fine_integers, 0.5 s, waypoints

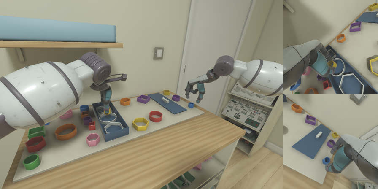R 747 -427 958, 0 -1 -100, 100 9 -1, 33, tips 21 21 153, 22 95 155, 9 54 93. L 817 96 968, -1 0 -100, -98 22 1, 14, tips 21 -34 153, 23 -80 154, 9 -56 79. Base. Camera 253 195 1288, 81 -42 -40, -45 -89 4
74651,-42746,95805,21224,23139,-133,3320,2139,2109,15330,2170,9499,15456,865,5440,9294,81747,9554,96793,19574,-24518,-104,1432,2133,-3351,15285,2313,-8035,15436,872,-5611,7876,0,0,0

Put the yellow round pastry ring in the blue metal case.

74615,-42707,95850,21221,23140,-118,3320,2148,2134,15330,2149,9455,15373,913,5439,9273,82166,9179,96248,19608,-24545,1,0,2256,-4271,15118,2433,-7137,15221,873,-5624,7882,7,11,4
